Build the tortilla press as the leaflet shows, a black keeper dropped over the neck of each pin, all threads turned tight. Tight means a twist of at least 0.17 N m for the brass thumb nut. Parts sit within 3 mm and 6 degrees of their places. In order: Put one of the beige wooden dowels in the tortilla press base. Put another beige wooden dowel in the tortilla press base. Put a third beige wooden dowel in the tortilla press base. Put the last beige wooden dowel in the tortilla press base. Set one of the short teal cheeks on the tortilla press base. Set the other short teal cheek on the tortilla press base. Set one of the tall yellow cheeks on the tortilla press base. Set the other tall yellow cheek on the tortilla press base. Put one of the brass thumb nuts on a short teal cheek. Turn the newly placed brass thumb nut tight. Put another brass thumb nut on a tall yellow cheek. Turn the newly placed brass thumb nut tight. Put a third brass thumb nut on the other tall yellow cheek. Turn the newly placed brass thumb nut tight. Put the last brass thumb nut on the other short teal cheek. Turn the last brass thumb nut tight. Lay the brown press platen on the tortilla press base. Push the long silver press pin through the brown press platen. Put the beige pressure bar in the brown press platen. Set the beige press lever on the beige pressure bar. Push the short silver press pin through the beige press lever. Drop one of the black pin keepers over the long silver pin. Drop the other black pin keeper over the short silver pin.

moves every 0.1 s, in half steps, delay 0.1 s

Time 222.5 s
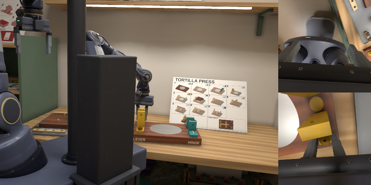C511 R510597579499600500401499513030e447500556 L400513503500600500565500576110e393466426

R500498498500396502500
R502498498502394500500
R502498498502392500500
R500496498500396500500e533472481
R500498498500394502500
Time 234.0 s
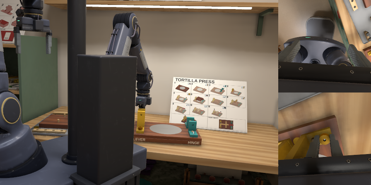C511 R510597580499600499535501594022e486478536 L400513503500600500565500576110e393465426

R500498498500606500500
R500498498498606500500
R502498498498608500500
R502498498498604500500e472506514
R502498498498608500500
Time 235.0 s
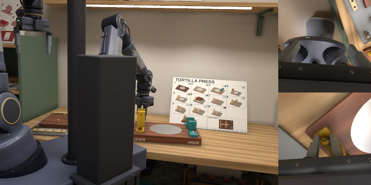C511 R510597580499600499573501432022e474481542 L400513504500600500565500576110e393466426

R502498498500606498500
R502498498498606498500
R502498498498604498500
R502498498498608498500
R502498498498606498500e454530524
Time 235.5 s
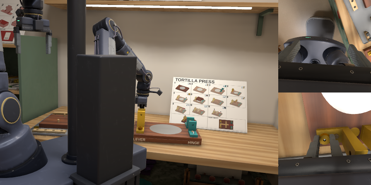C511 R510597580499600500484500401022e464485547 L400513504500600500565500576110e393465426

R502498498498606498500
R502498498498606500500
R501498496498606500500e460536523
R501498496498608498500
R501498496498608498500
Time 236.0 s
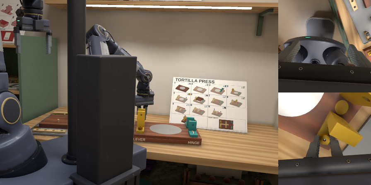C511 R510597580499600500409499458022e453493553 L400513504500600500565500576110e393465426

R501498496500602498500
R501498496500566500500
R502498498500526500500
hold
hold
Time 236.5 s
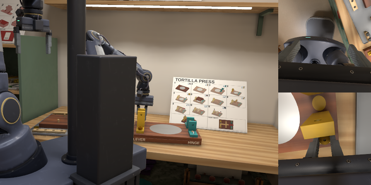C511 R510597580499600499401499515024e447499556 L400513503500600500565500576110e393465426

R502498498500544500500e486520509
R502498498500588500500
R502498498500606498500
R501498496500600498500
R499498496500564500500
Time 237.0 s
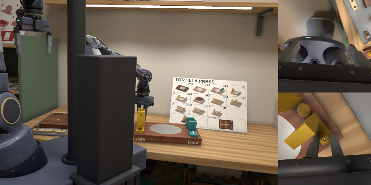C511 R510597580499600500426500567024e444505559 L400513504500600500565500576110e393466426

hold
R502500498500506500500
hold
R502500498500500500510
R502500498500500500509
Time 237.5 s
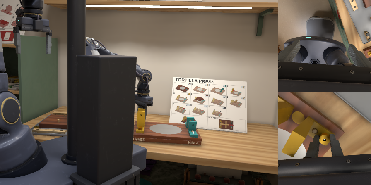C511 R510597580499600500440500580024e442507560 L400513503500600500565500576110e393466426

hold
hold
hold
hold
R497494497
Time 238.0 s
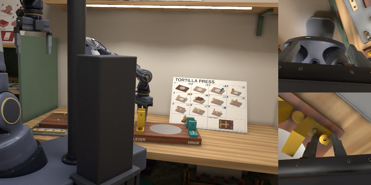C511 R510598580499600500441500580033e442507560 L400513504500600500565500576110e393466426

R497478497500496500500e491496494
R496464499500492500500
R496470501500478500500
R496484499500466500497
R496492499500462500500
